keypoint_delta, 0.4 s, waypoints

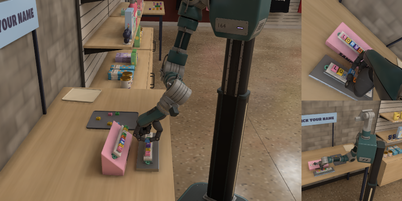R -2 612 998, 0 100 1, -100 0 2, 6, tips 19 32 107, 18 60 108, 7 45 62, -10 43 56, -22 42 51. Base. Camera 678, 1 41 91, 100 -2 0

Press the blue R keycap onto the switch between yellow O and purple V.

R503517497494501499505501499t501523485i504479485m500499501r500500500l501499501 B500500500
